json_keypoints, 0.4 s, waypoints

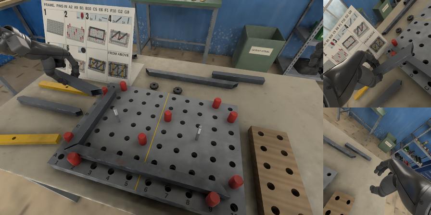R 459 -388 230, 0 0 -100, 96 -29 0, 40, tips 15 19 125, 23 74 125, 7 74 125, -10 40 66, -21 39 60. L 539 301 135, 0 0 -100, -86 51 0, 19, tips 16 -32 123, 23 -66 125, 6 -66 125, -11 -43 56, -22 -42 51. Base. Head 0 41. Camera 142 0 439, 67 0 -74, 0 -100 0
{"right": {"points": [458.6, -388.1, 350.5, 430.4, -378.9, 230.4, 487.5, -396.3, 230.5], "thumb": [15.1, 19.4, 124.7], "index": [23.3, 74.2, 125.3], "middle": [6.5, 74.1, 125.1], "ring": [-9.8, 40.1, 65.7], "little": [-21.5, 38.7, 59.9]}, "left": {"points": [538.7, 301.0, 254.6, 521.9, 311.1, 134.6, 555.5, 291.4, 134.6], "thumb": [15.7, -32.0, 123.0], "index": [23.1, -66.0, 125.1], "middle": [5.8, -66.0, 124.5], "ring": [-10.5, -42.7, 55.6], "little": [-22.0, -41.7, 50.6]}, "base": [0.0, 0.0, 0.000], "head": [0.000, 0.709]}

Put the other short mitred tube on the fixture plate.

{"right": {"points": [458.5, -388.3, 350.7, 430.2, -379.0, 230.6, 487.6, -396.5, 230.7], "middle": [6.5, 74.2, 125.0], "little": [-21.3, 38.6, 60.0]}, "left": {"points": [485.0, 163.5, 265.7, 477.0, 172.7, 145.7, 491.8, 153.5, 145.7], "thumb": [18.8, -60.9, 110.3], "index": [21.4, -49.6, 119.4], "middle": [5.3, -51.7, 118.7], "ring": [-10.7, -43.0, 55.4], "little": [-21.6, -41.7, 50.5]}, "head": [0.002, 0.709]}
